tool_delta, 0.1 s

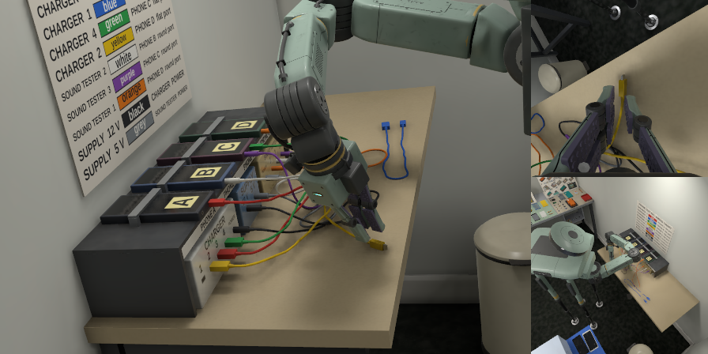R 62 519 1016, 29 91 30, -63 41 -66, 13. Base. Camera 1360, -6 38 92, 99 17 0

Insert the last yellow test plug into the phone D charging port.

R500505510506500500500 B500500500
